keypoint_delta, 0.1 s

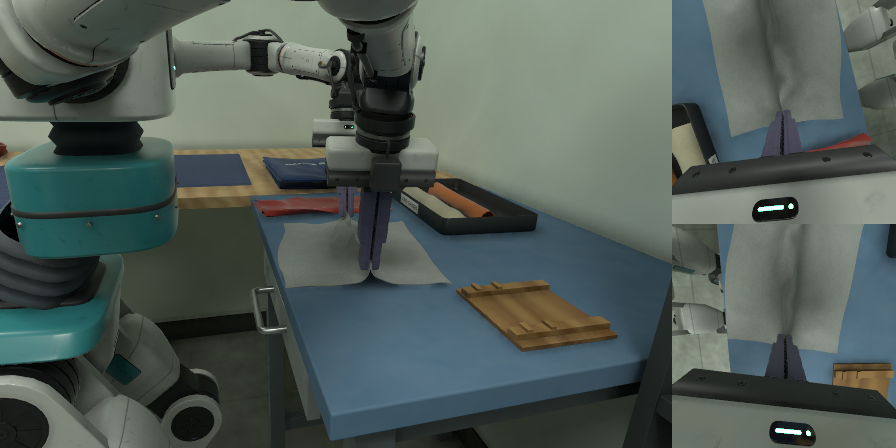R 52 231 560, -3 98 20, 99 1 10, 2. L 26 232 797, 2 98 -21, -100 0 -10, 2. Base. Camera 1087, 1 31 95, 100 -3 0

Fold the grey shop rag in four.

R500469501504501499495500498 L500469499505500502496500502 B500500500
